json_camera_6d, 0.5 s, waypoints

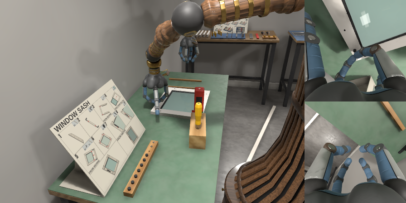R 283 -326 1781, 6 89 46, -91 -14 40, 44, tips 0 -32 179, 32 0 179, 0 31 179, -31 0 179. L 22 7 1296, 6 89 46, 100 -7 1, 0, tips 0 8 163, 142 0 162, 0 -9 163, -144 0 159. Base. Camera 653, -6 -89 -46
{"right": {"position": [0.283, -0.326, 1.781], "rotation": [-0.417, 0.440, -0.795, -0.907, -0.142, 0.397], "gripper": 0.044, "thumb": [0.000, -0.032, 0.179], "index": [0.032, 0.000, 0.179], "middle": [0.000, 0.031, 0.179], "ring": [-0.031, 0.000, 0.179]}, "left": {"position": [0.022, 0.007, 1.296], "rotation": [-0.036, -0.459, 0.887, 0.998, -0.066, 0.006], "gripper": 0.000, "thumb": [0.000, 0.008, 0.163], "index": [0.142, 0.000, 0.162], "middle": [0.000, -0.009, 0.163], "ring": [-0.144, 0.000, 0.159]}, "base": [0.000, 0.000, 0.000]}

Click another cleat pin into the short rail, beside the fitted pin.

{"right": {"position": [0.283, -0.326, 1.781], "rotation": [-0.417, 0.440, -0.795, -0.907, -0.142, 0.397], "gripper": 0.044, "thumb": [0.000, -0.032, 0.179], "index": [0.032, 0.000, 0.179], "middle": [0.000, 0.031, 0.179], "ring": [-0.031, 0.000, 0.179]}, "left": {"position": [0.037, 0.015, 1.257], "rotation": [-0.038, -0.456, 0.889, 0.997, -0.073, 0.005], "gripper": 0.017, "thumb": [0.000, 0.020, 0.163], "index": [0.146, 0.000, 0.157], "middle": [0.000, -0.020, 0.163], "ring": [-0.146, 0.000, 0.158]}, "base": [0.000, 0.000, 0.000]}
